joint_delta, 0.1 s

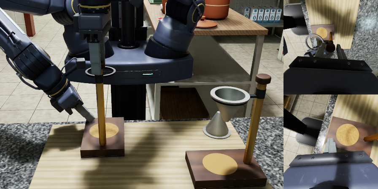R joints 45 58 47 108 -39 47 -86, 392 -128 831, -19 55 -82, 94 33 0, 0. L joints -46 55 -20 62 -1 76 115, 506 -85 1030, 0 0 -100, 99 -14 0, 39. Torso joints 529. Base. Camera 1166 -36 1271, -90 7 -43, 7 100 1

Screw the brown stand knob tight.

R497504493500493495503501 L475508450502540497702468 B500500500
